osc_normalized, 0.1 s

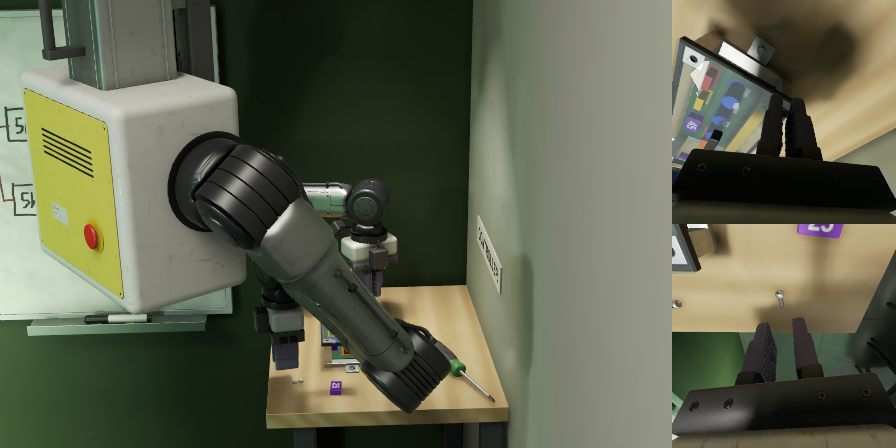R 279 58 51, 0 0 -100, -42 -91 0, 20. L 549 164 68, 0 0 -100, 98 -20 0, 8. Base. Camera -624 -1296 884, 56 75 -34, 80 -61 -2

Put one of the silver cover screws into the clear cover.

[0.000, 0.000, 0.000, 0.000, 0.000, 0.000, 0.57, 0.000, 0.000, 0.000, 0.000, 0.000, -0.315, 1.00, 0.000, 0.000, 0.000]
